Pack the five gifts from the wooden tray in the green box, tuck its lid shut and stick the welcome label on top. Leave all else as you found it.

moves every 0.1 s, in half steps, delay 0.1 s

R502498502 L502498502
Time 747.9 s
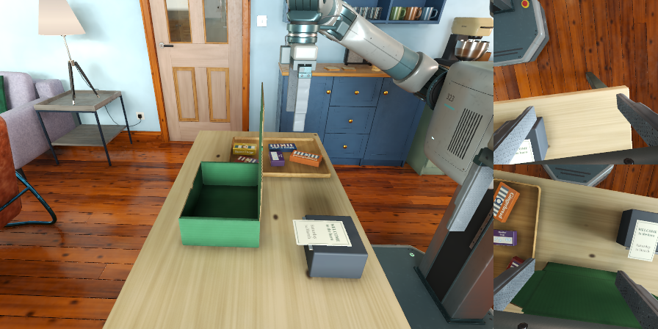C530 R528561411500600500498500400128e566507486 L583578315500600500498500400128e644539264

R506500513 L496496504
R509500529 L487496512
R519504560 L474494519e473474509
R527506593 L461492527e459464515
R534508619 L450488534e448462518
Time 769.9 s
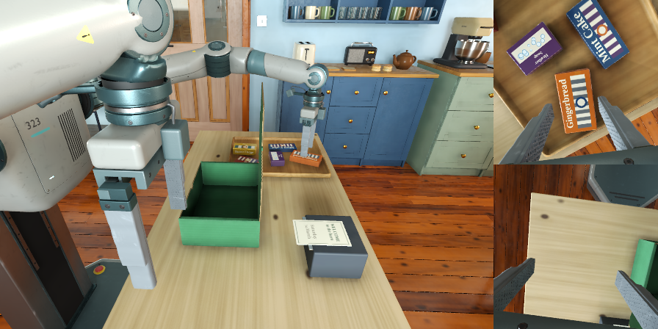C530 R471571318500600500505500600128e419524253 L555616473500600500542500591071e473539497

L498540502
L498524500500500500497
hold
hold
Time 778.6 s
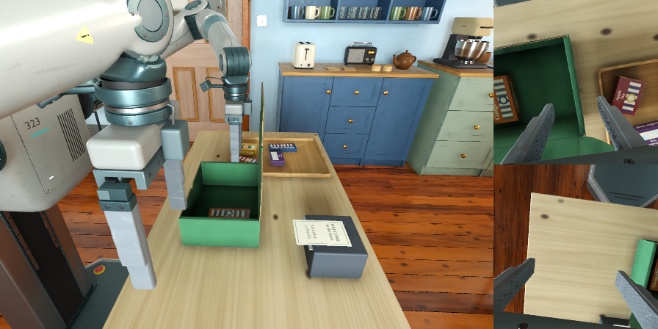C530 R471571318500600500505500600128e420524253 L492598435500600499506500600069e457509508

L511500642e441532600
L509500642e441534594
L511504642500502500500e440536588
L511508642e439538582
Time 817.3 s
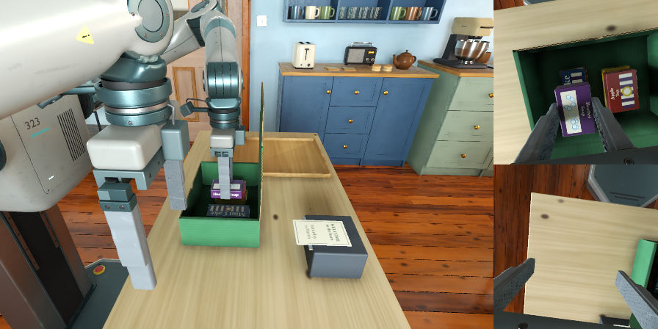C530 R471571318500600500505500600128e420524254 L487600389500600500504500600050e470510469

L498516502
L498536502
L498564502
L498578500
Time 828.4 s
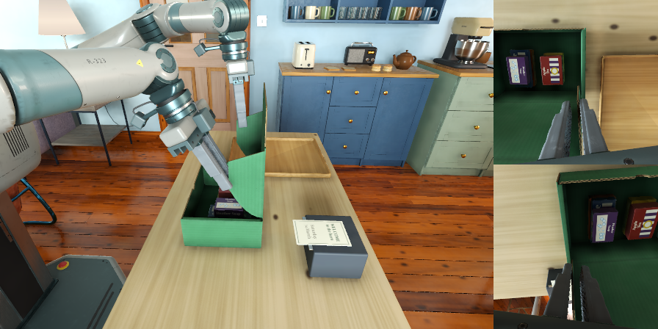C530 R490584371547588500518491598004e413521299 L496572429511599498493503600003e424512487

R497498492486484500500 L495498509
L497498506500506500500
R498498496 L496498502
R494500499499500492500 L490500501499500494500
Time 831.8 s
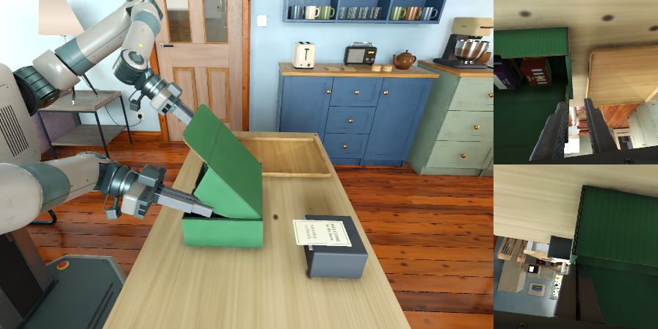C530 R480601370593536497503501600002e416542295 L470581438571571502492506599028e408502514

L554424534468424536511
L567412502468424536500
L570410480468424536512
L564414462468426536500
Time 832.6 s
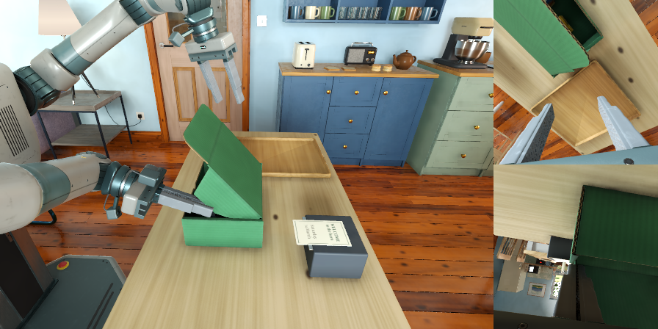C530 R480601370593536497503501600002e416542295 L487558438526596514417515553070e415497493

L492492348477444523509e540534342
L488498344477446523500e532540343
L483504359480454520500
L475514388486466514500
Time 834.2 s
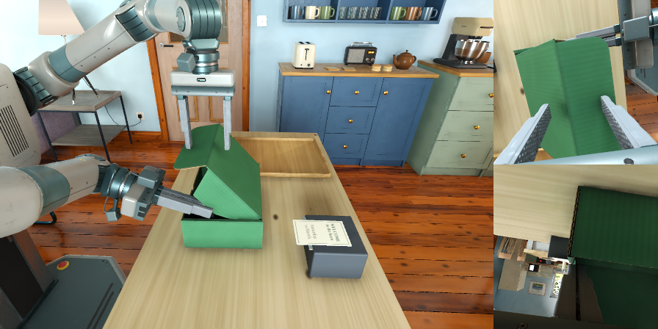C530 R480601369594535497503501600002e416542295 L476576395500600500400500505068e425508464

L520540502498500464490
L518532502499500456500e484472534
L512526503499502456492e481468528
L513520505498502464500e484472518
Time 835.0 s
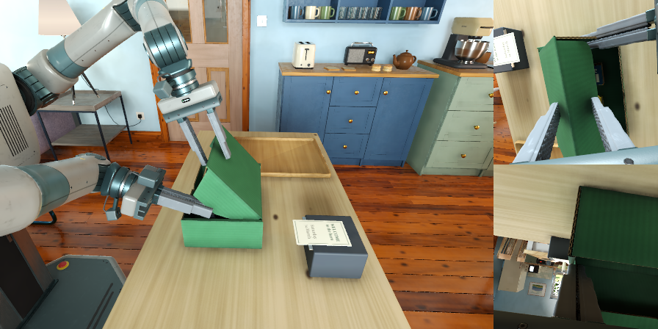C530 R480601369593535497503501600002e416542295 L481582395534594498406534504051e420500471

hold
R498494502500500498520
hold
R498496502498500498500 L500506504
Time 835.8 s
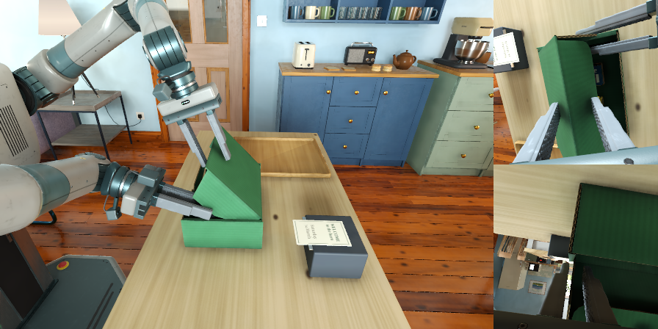C530 R480600370594534497503501600022e417542295 L481583395534594498406534504051e420500471

R447498494500504500500e502504504
R432498486500508502500e502504502
R441494459501508508500e483488474
R464492430502510514500e461480440 L500502504
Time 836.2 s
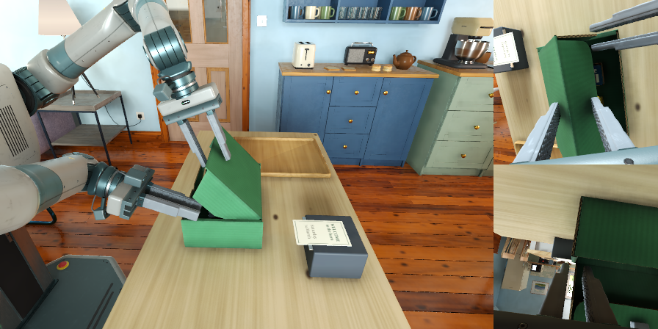C530 R471600368594535495505501600022e417543295 L481583395534594498406534504051e420501471

R494486414512514517500e442478414 L496508504501500492500
R512484418524518515500e438488415 L493514505502500486500
R516486444523516509500e455494441 L491516505500500486500e506514513
R511490471e476498469 L495510505501502490500e525542523
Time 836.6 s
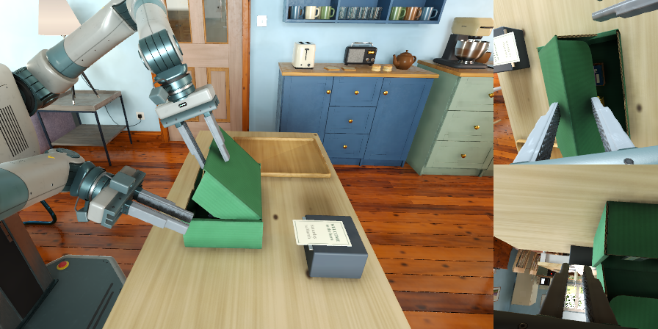C530 R470598354589544490514492599022e407540282 L480584395539592498408539504051e420500471

R503494492506504501500 Le540572534
Le544586531
Le543594527
Le541596521
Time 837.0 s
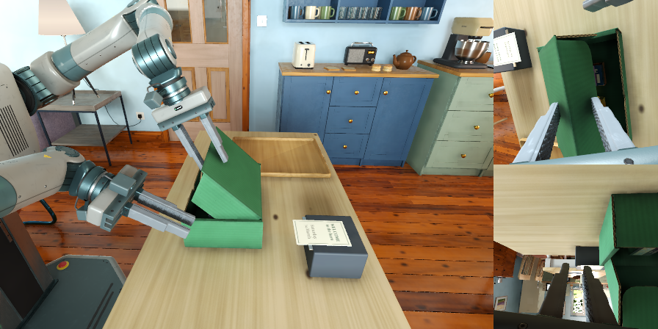C530 R471598353589545490516490598022e406540280 L479585395541591498409541504051e426511476

Le538598516
Le535600510
Le531600506
Le528604501
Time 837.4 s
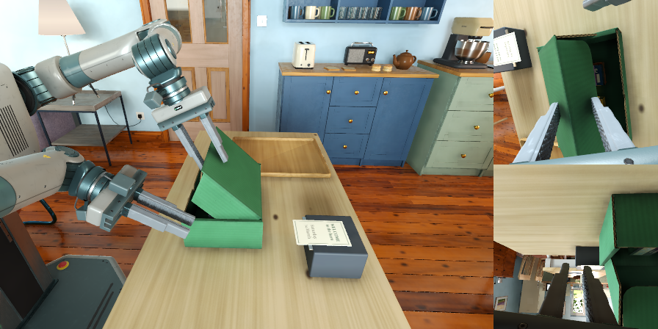C530 R471598353589545490516490598022e406540280 L479585395541591498409541504051e430522478

R500498502500502500506 Le525604493
R512492497514508500500 L494514503499500490500e518590502
R527486489530518500500 L486526504499500478500e515596508
R538482481546528501500 L482540502500500468500e515638504
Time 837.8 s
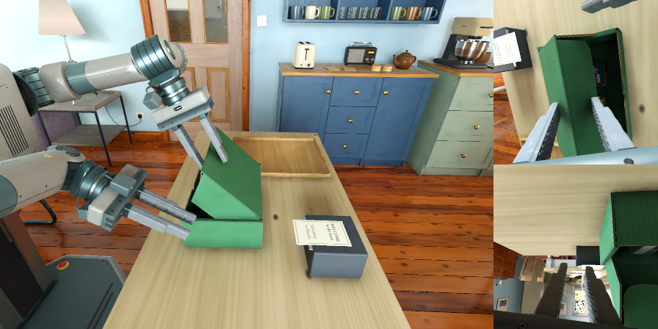C530 R472598353589545490518486597028e406540280 L479585395543590498410543504050e434537478

R546478478554532500504 L480544502500500462500
R546478480556532499500 L482546502499500460500e503674492
R546478478554532500500 L484546504497500460500e493658493
R538480481546528499500 L486544504498500464500e489640491
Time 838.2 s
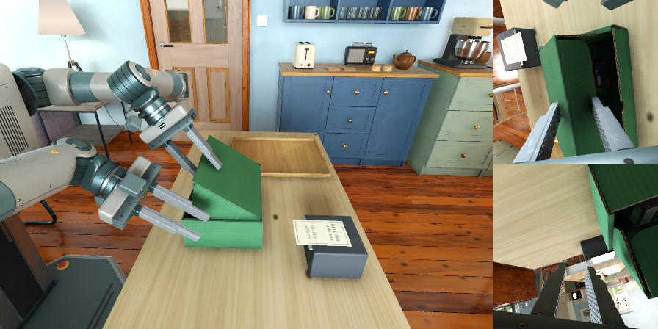C530 R479594349587549488534459584032e404543277 L476592395561579497421561504051e436557479

R531484486536522500500 L490538503498500470500e487600493
R519488494524514499500 L494526503500500480500e490566497
R510492497 L496514502
L498506502502500496500
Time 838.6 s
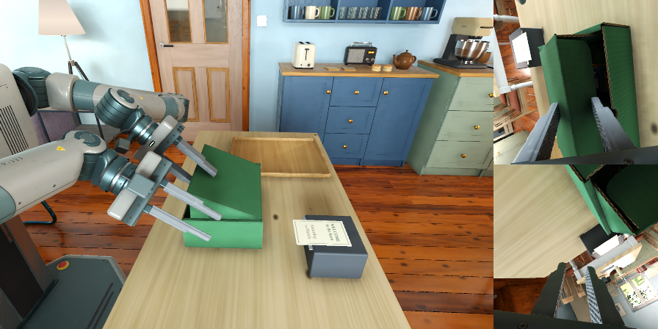C530 R484592347585551488544443570032e402545275 L474597395573568496432573503050e434576478

hold
hold
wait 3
R496498504
hold
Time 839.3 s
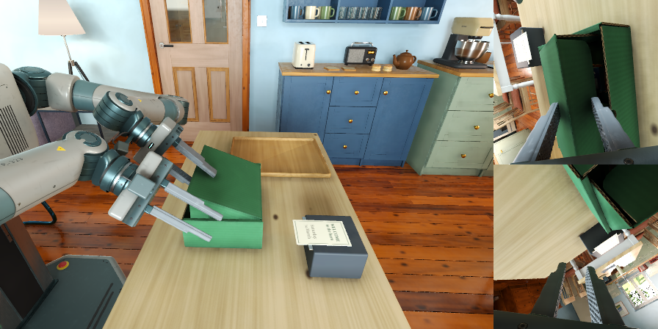C530 R484592346585551488544442569032e402545275 L474598395574568497432574503051e434578477

hold
hold
L494500501502500514511
L486502500501500528519
L478500499501498544500
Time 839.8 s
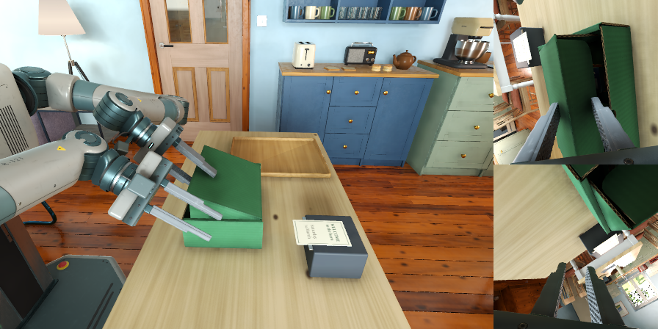C530 R484592347585551488544442569032e402545275 L473598395571570497430571503070e434578476

L476500499500498552500
L474502499501500558500e507474473
L478506501501500560500e509454487
L480510502501502560500e509438495
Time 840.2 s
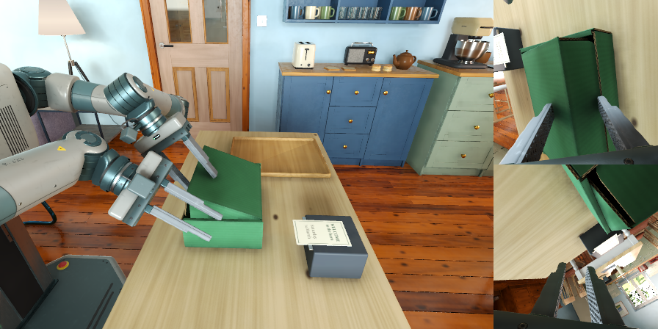C530 R484592347585551488544442569032e402545275 L471598395552586498415552503070e434576473

L482516502501500558500e508434499
L484526502502500550500e506448497
L488534503501500540500e504464498
L492534503501500526500e500480504
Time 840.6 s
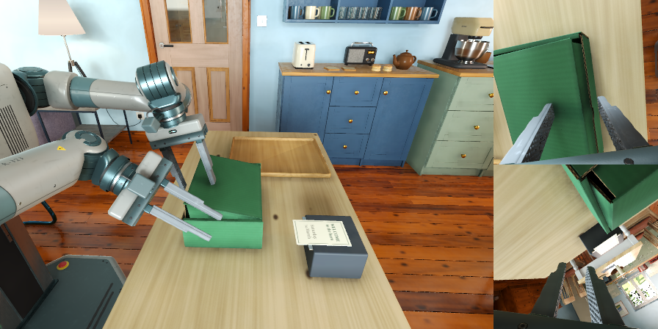C530 R484592347585551488544442569032e402545275 L468601395521598499402521504070e436566472

L494528503500500516500e500486504
L496518502
L496506502
L498490502500510500500e500482504
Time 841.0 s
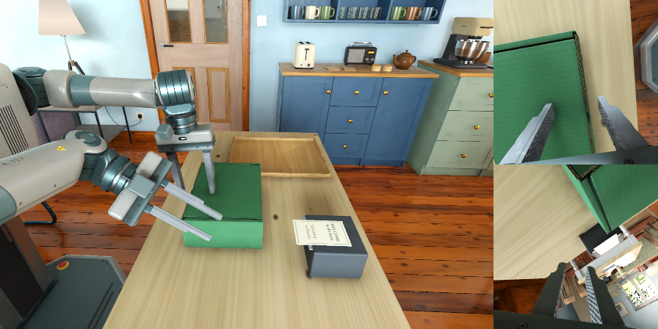C530 R484592347585551488544442569032e402545275 L467606395509600500400509504070e436563473

Re502500504 L498474502500522500494e501454508
L503450506502542502500e499420510
R500498502 L507434511502558502492e497412512
R511498507508504501500 L519428522502572504500e494406515
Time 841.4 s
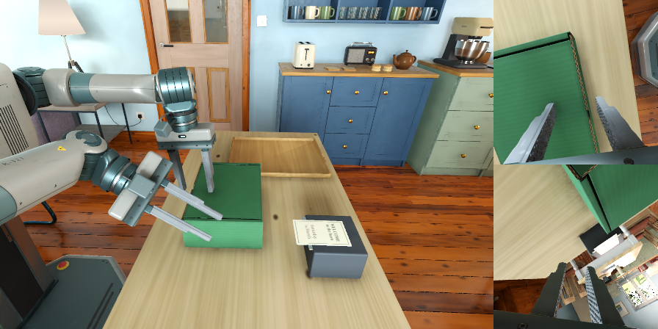C530 R484592347585551488544442569032e402545275 L467602395508600499402508518057e436552474

R526498513516510502500 L530432533502580504494e492428519
R545500525531518506500 L546444547502582504500e494450517
R563500535541526507500 L557454556502584504494
R575500541552530510500 L564462563504584504500
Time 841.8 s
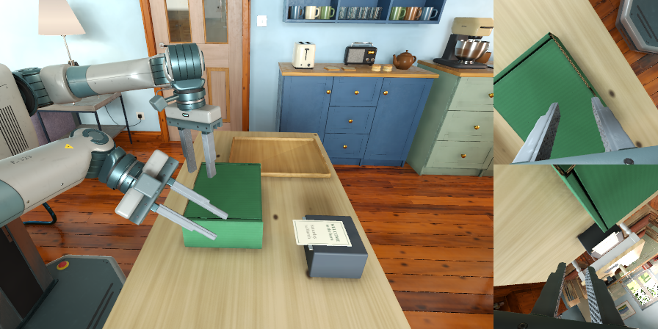C530 R488592348584553488548438562032e404546277 L471592399506600498416506554051e435543477

R582500543554532510500e543520553 L564464565504584502493
R582500543556532510500 L564464567504584502500
R582500543555530508500 L564464567504584502492
R582508543551528508500 L564464565504582502500
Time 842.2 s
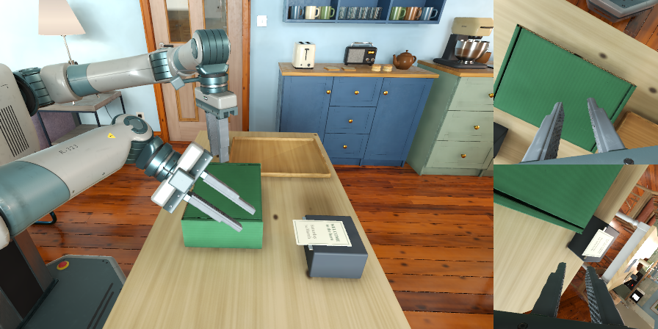C530 R501593354579561490560427532032e411549285 L482587409503600498449503586038e434540479

R581518537547526507500 L562468561504578502500
R570530526533520506500e530532547 L550474550504564502500e498488482
R556536516520512502500e520528536 L537480538504548502500e497484478
R537534508 L519488524502528500500e502484482
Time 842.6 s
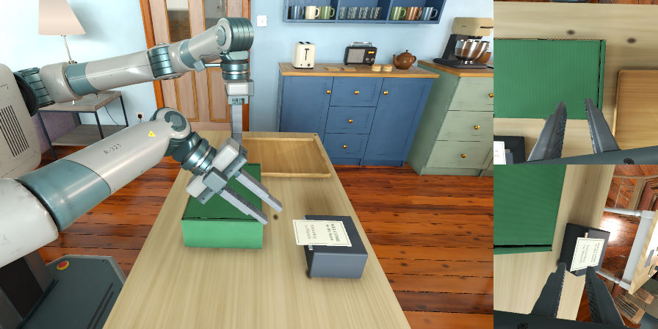C530 R516597361574567496567426500032e417555294 L494581420500600499494501600030e434537477

R525528503504502498500 L507492511e499492488
hold
hold
hold
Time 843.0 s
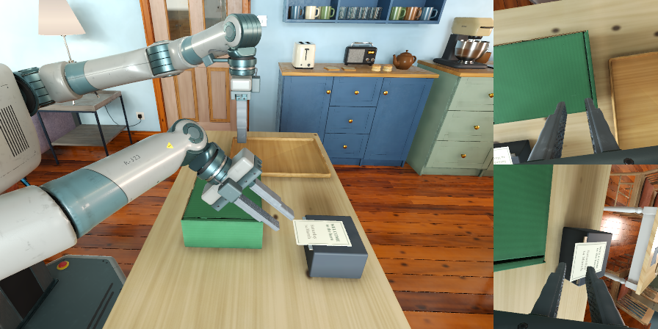C530 R520601361574567497567426497032e418557296 L496580422500600500503500600030e434535476

R498498500
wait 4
L498500502
R498496500
hold
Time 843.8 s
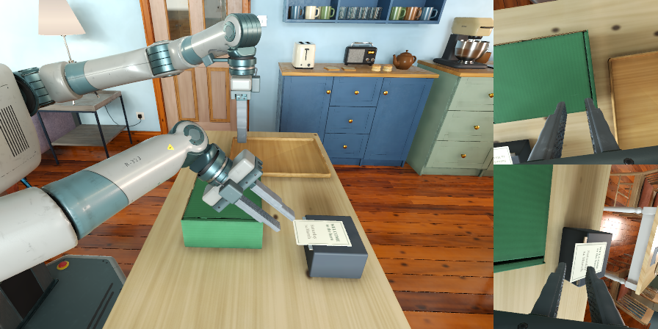C530 R520601361575566497566425497032e418557296 L496580422500600500503500600030e434536476

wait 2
R502504502
R510510501
R519520504500498502500
R527526503
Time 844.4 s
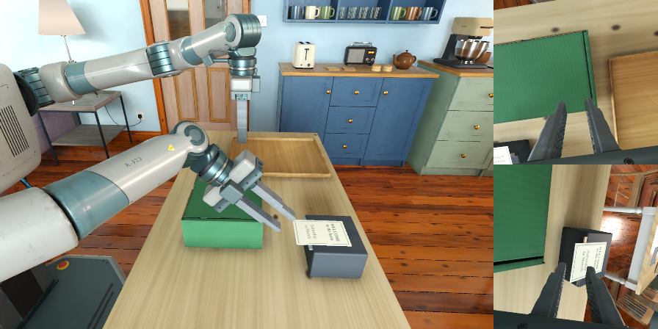C530 R521602361575567497566425497032e419558297 L496580422500600500503500600030e434536476

R533524504
R534518502
R530508500
R524500501500500500484
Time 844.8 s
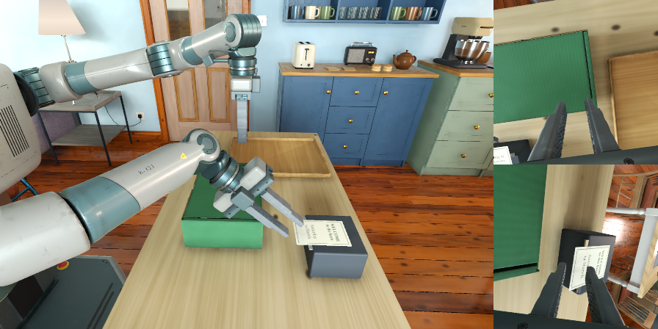C530 R526606361574567497567426498032e420560299 L496580422500600500503500600030e434536476

R520488500
R518478500e508488517
R512480501500500498484
R504486502
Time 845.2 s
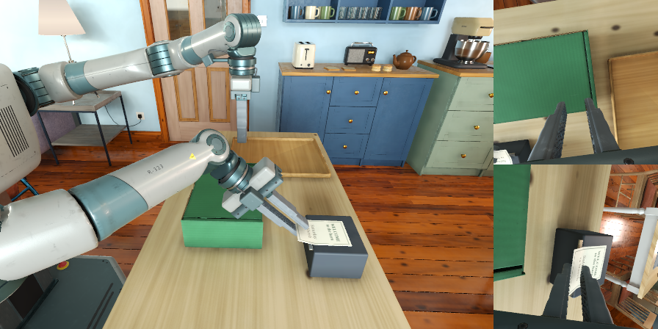C530 R530605361574568497568426498016e421560302 L496580422500600500503500600030e434536476

hold
hold
hold
hold
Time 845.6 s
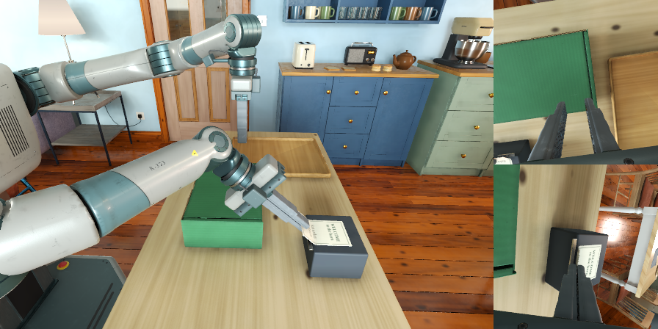C530 R531604361574567497567426498000e421559302 L496580422500600500503500600030e434536476

R492496503
R486490504
R478484503
R474474501
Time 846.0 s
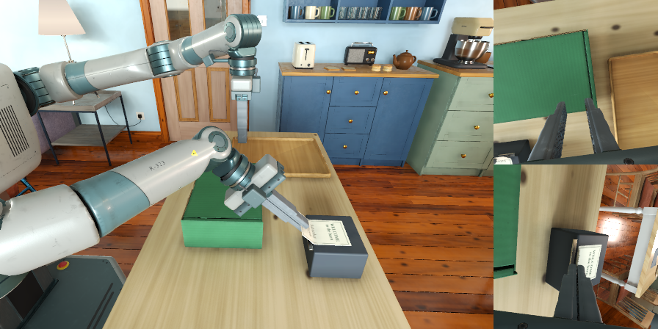C530 R530603362574567497567426498000e421558301 L496580422500600500503500600030e434536476

R474458499
R474438501500500502500e495466493 Le501500492
R478412501e495452495
R480398502e496444498
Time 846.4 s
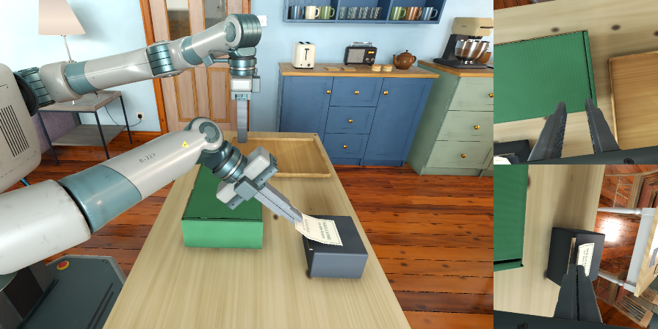C530 R527598362574567497567426498000e420556300 L496580422500600500503500600030e434536476

R472394515e496444502
R457404531500500500500e499448508
R432434556e504462516
R410464577e506476519
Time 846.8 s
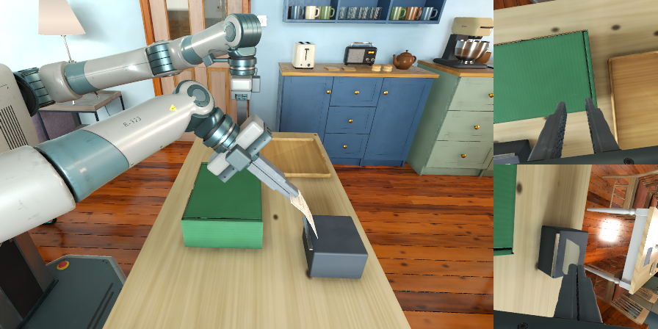C530 R523582363574567498567426498000e419546299 L496580422500600500503500600030e434535476

R396488591e511488527
R390500596e519510538
R391504597e526542549
R391506597e529554557
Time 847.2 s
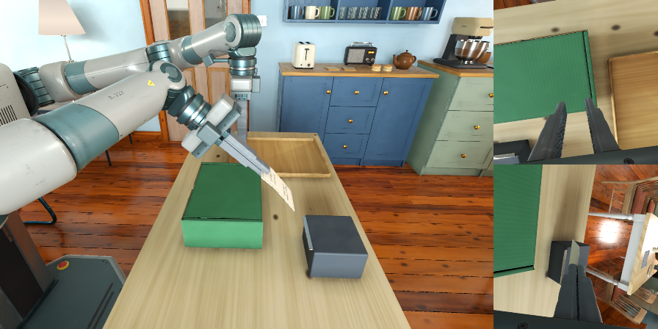C530 R505578379574567498567426498000e422545304 L496580422500600500503500600030e434535476

R392504595e530544567
R396504591e526528567
R412502577e524532566
R434502556e518542554
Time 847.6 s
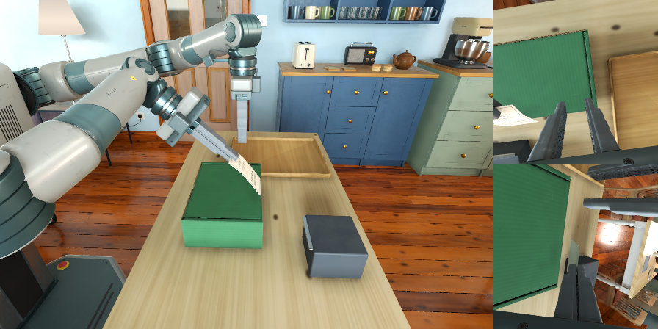C530 R490579392574567498567426498000e425549312 L496580422500600500503500600030e434535476

R462500533
hold
hold
hold
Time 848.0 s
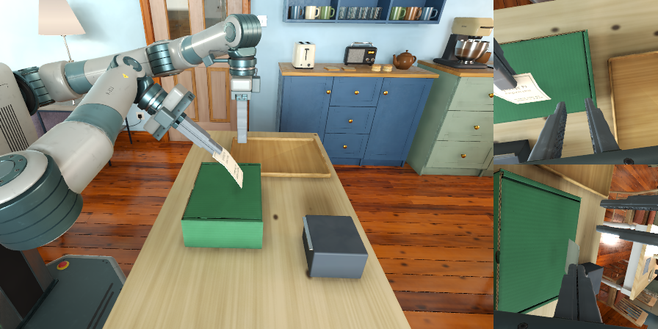C530 R482579400574567497567426498000e428554320 L496580422500600500503500600030e434535476

R498498500500498500500
hold
hold
hold
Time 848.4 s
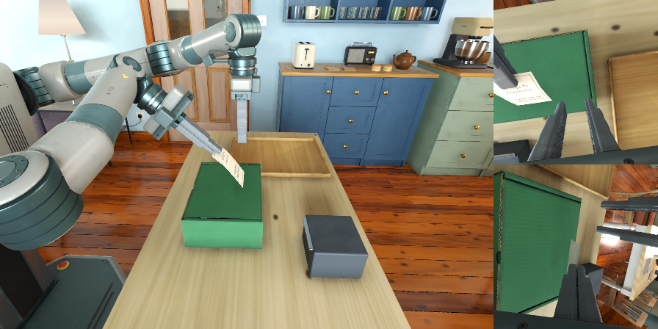C530 R482579400574567498567426498000e428554320 L496580422500600500503500600030e434535476

R502506500
R504516500
R510530499
R512540501 L498500496
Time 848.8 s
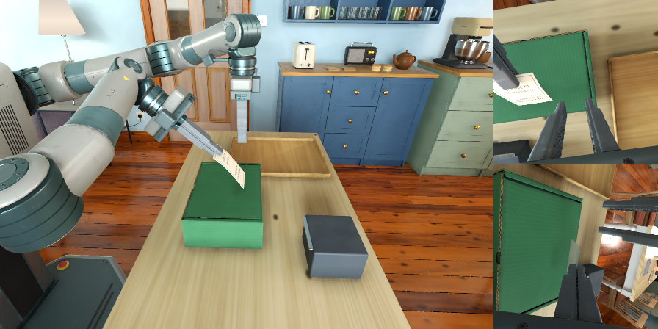C530 R483581400574567498567426498000e428555319 L496580422500600500503500600030e434535476

R506546499500502498500 L496510480
R494548501e498552500 L495524458
R482544500e498556500 L496540432
R474542501e496564502 L495552410
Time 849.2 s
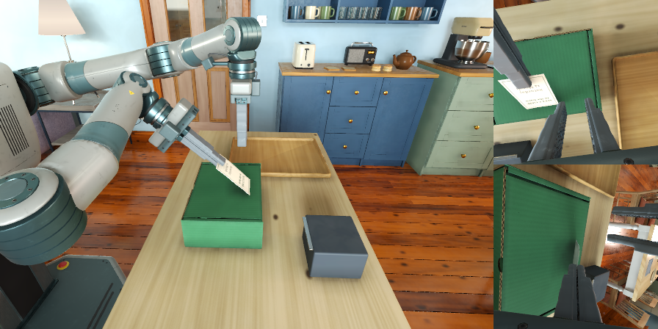C530 R484588400574567497567426498000e427561319 L496582418500600499503500600030e434536475

R472544499e495566505 L497566404502502500500
R472544501e494560503 L495570410
R478540501e492556503 L496568434
R482536502 L495560458
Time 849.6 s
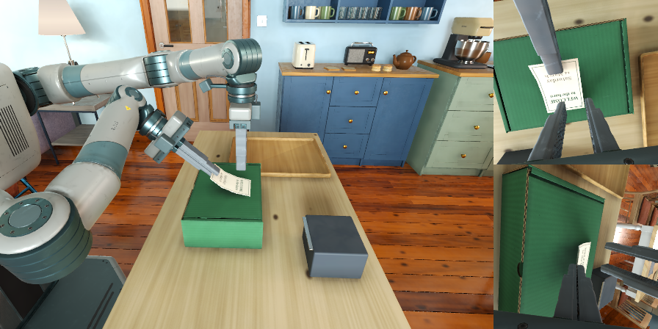C530 R479596400574567498567426498000e427571320 L496593403500600501504499600030e435541463

R488526501 L496552480
R492522501 L497548490
R494512501 L496544496
R496506500500500500513 L498534498
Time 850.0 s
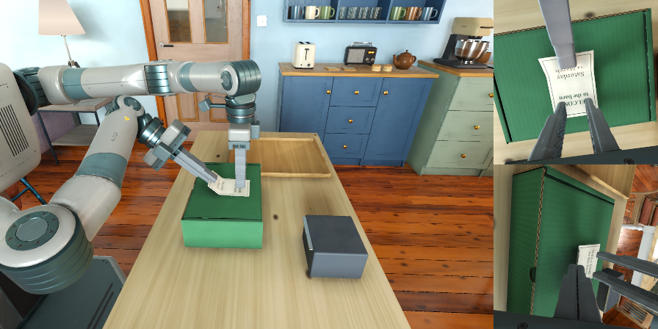C530 R478601400575567497567425498000e426576320 L495602399500600501504499600030e436546459

L498520500
hold
L498506502
R498498500 L498504502
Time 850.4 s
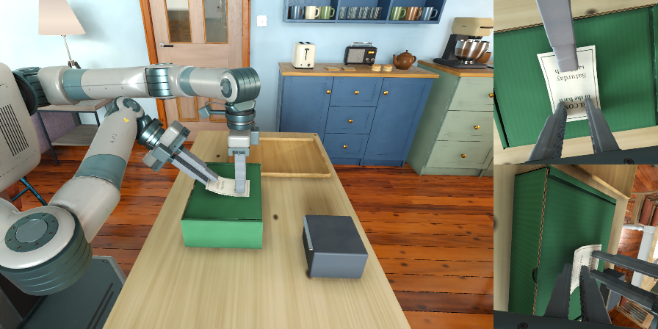C530 R478601400575567497567425498013e426577320 L495605399500600500504500600030e436549459

R488488501 L496492502
R476478501e501506506 L490480503
R464466498e503500506 L468472504
R454458489500498504506e500502500 L448472502
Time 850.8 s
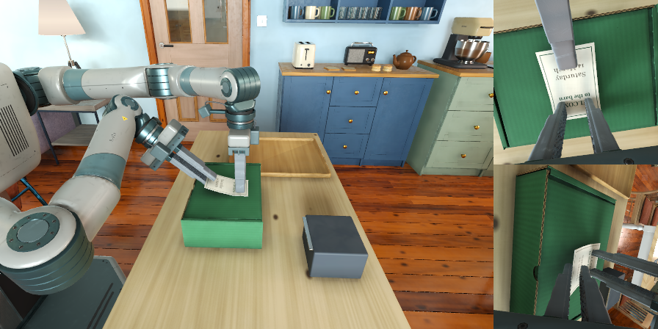C530 R476600400575567498567425498013e426577320 L495604399500600500504500600030e436549460

R462462450501500510500e491494461 L442488503
R475472408500500518507 L452508502
R491482372501500522500 L470522502
R501482359500500520506 L484528498
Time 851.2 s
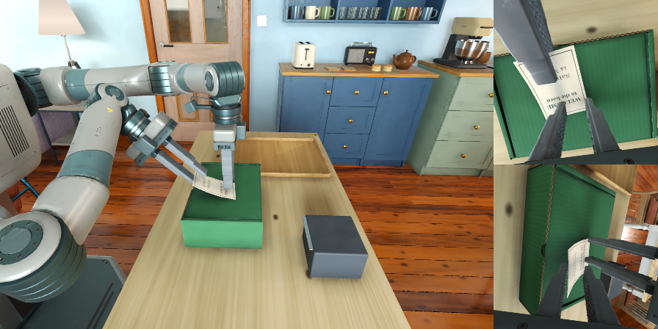C530 R470594391570571498571430498025e425577316 L487603400501600500504500600030e436548466

R511476356500500514500e445486372
R517470357499500508506e439480374 L496510500
R523464356e433474377
R526464360500502500503 L496500502
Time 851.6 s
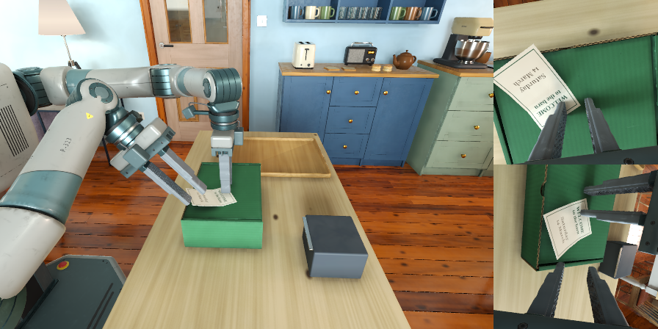C530 R472591368564577499576436498037e416574296 L486605399500600500504500600030e436550468

R525466374500502500500 L496488502
R520472397 L490476501
R512480434 L470470502
L448472504
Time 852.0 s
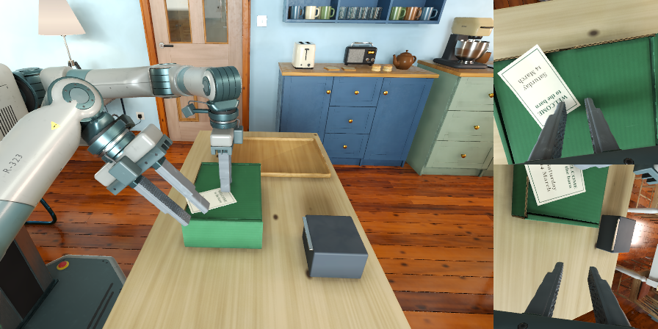C530 R476585346564577499577436497040e404571277 L484603399500600500504500600030e436549468

R501494492 L442490505
L452508506e501508522
L472524503e500514514
L486526502
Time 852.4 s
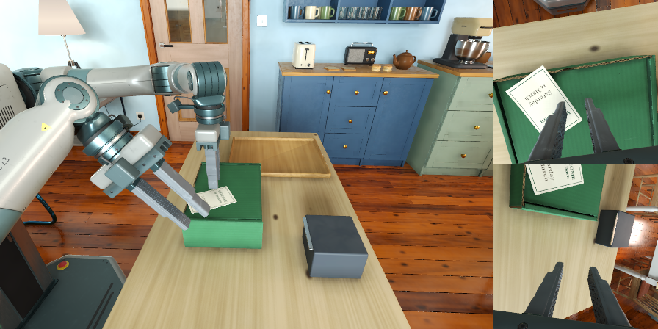C530 R477585345564577498577436497040e404571277 L477603400501600500504499600030e436550472

L494520501
L496510502
hold
L498498502
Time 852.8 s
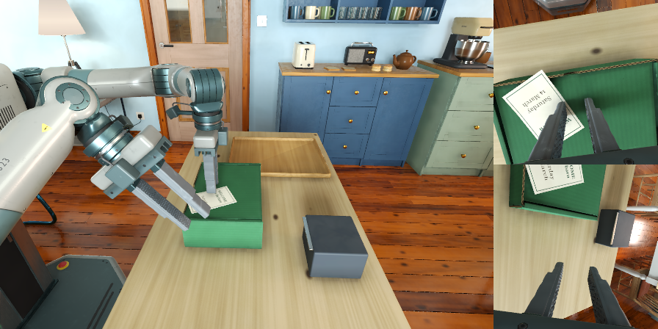C530 R477585345564577498577436497040e404571277 L476606400500600500504500600030e436551474

L498484502
L498466504500500500511
L499432508
L500406520500500500514e493438505
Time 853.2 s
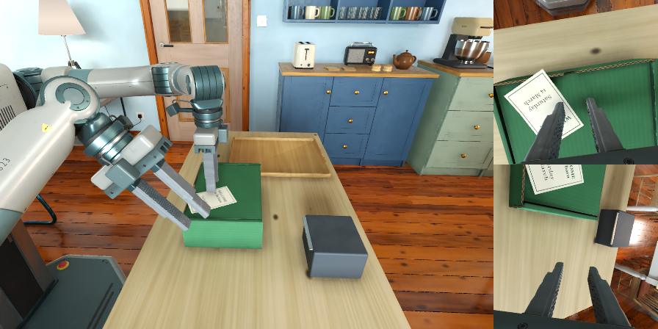C530 R477585345564577498577436497040e404571277 L476602400500600501504499600041e436549473

L503390542e488424522
L506392566500500500511e483410540
L508402584e480422553
L509414590e477428557
